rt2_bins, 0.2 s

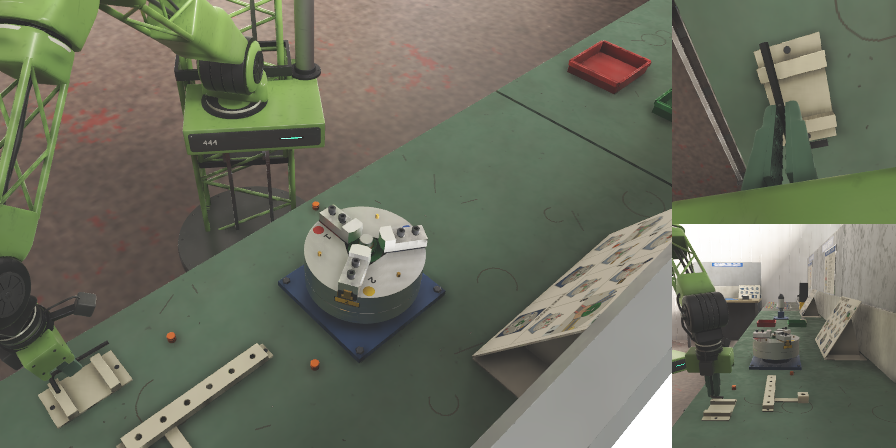R 889 -233 39, -12 17 -98, 83 56 -1, 6. Base. Camera 1395 80 838, -69 10 -72, 12 99 2

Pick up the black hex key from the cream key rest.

0 128 148 132 98 138 112 255 128 128 128
